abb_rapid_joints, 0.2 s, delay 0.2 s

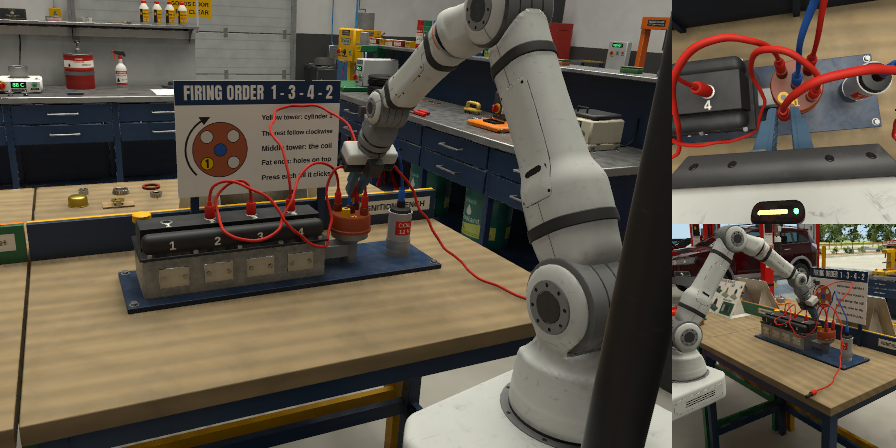R joints 12 28 96 4 24 -3, 712 -137 209, 52 -9 -85, -21 -98 -3, 15. Torso joints 555. Base. Camera -302 648 559, 77 -56 -32, -58 -82 4
MoveAbsJ [12.4,28.3,96.4,3.7,23.6,-2.8], vmax, fine, tool0;
g_MoveTo 14.6;
Set_torso [555.0];
Set_base [0.0,0.0,0.0];

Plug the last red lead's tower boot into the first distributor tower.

MoveAbsJ [12.2,32.1,91.3,2.7,23.6,-3.2], vmax, fine, tool0;
g_MoveTo 0.2;
